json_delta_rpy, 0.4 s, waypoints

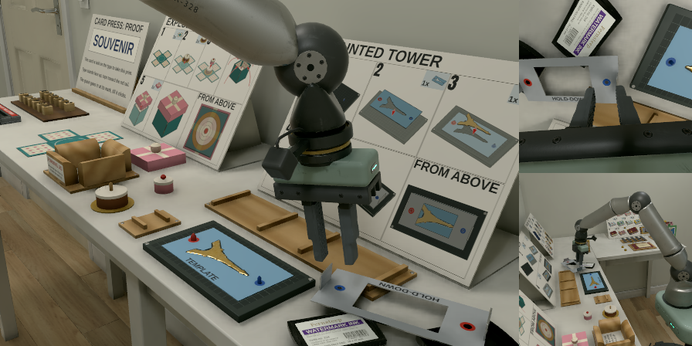R 494 -369 70, 13 -11 -99, -36 92 -15, 26. Base. Camera 59 -741 379, 61 71 -35, 76 -64 1

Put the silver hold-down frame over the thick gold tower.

{"arm": {"position": {"x": 2.1, "y": 13.9, "z": -36.2}, "rotation": {"roll": 6.7, "pitch": 9.2, "yaw": 0.1}}}
